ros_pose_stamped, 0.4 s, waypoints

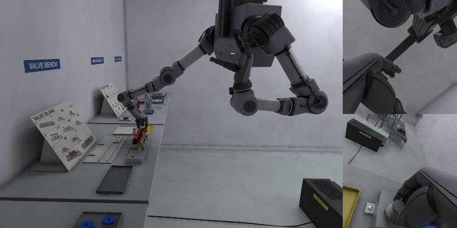R 424 -437 74, -1 -1 -100, -79 62 0, 19, tips 14 29 125, 22 64 126, 5 62 125, -11 40 66, -27 38 59. L 244 277 573, 76 -17 62, 61 -13 -78, 96, tips 15 12 123, 26 -105 124, 5 -106 125, -16 -106 122, -40 -102 103. Base. Camera 659 1066 545, -27 -93 -24, -96 27 1
right_pose: {position: {x: 0.4239, y: -0.4370, z: 0.0741}, orientation: {x: 0.438, y: -0.899, z: 0.002, w: 0.005}}
right_gripper: {position: 0.0190}
right_thumb: {thumb_x: 0.0145, thumb_y: 0.0290, thumb_z: 0.1250}
right_index: {index_x: 0.0219, index_y: 0.0637, index_z: 0.1263}
right_middle: {middle_x: 0.0050, middle_y: 0.0623, middle_z: 0.1253}
right_ring: {ring_x: -0.0113, ring_y: 0.0401, ring_z: 0.0658}
right_little: {little_x: -0.0271, little_y: 0.0381, little_z: 0.0592}
left_pose: {position: {x: 0.2442, y: 0.2774, z: 0.5732}, orientation: {x: -0.270, y: 0.341, z: -0.703, w: 0.563}}
left_gripper: {position: 0.0960}
left_thumb: {thumb_x: 0.0150, thumb_y: 0.0120, thumb_z: 0.1231}
left_index: {index_x: 0.0259, index_y: -0.1055, index_z: 0.1244}
left_middle: {middle_x: 0.0050, middle_y: -0.1062, middle_z: 0.1253}
left_ring: {ring_x: -0.0161, ring_y: -0.1063, ring_z: 0.1217}
left_little: {little_x: -0.0397, little_y: -0.1021, little_z: 0.1032}
base: {forward: 0.0000, left: 0.0000, turn_left: 0.000}

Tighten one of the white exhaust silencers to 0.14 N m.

right_pose: {position: {x: 0.4241, y: -0.4381, z: 0.0737}, orientation: {x: 0.073, y: -0.997, z: 0.005, w: 0.002}}
right_gripper: {position: 0.0019}
right_thumb: {thumb_x: 0.0164, thumb_y: 0.0453, thumb_z: 0.1202}
right_index: {index_x: 0.0210, index_y: 0.0530, index_z: 0.1235}
right_middle: {middle_x: 0.0050, middle_y: 0.0576, middle_z: 0.1233}
right_ring: {ring_x: -0.0113, ring_y: 0.0401, ring_z: 0.0628}
right_little: {little_x: -0.0271, little_y: 0.0381, little_z: 0.0562}
left_thumb: {thumb_x: 0.0150, thumb_y: 0.0119, thumb_z: 0.1231}
left_index: {index_x: 0.0259, index_y: -0.1054, index_z: 0.1244}
base: {forward: 0.0001, left: 0.0000, turn_left: 0.000}
